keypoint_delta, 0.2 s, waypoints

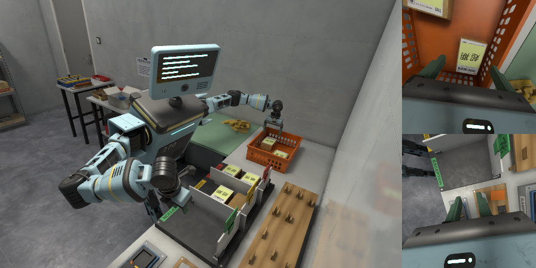R -47 594 552, 20 94 28, 81 0 -58, 34. L 551 746 1425, -1 100 -1, -81 0 58, 103. Base. Camera 885, 2 48 88, 100 -4 0

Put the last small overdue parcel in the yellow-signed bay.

R500500500 L511532509504500506504500506 B500500500
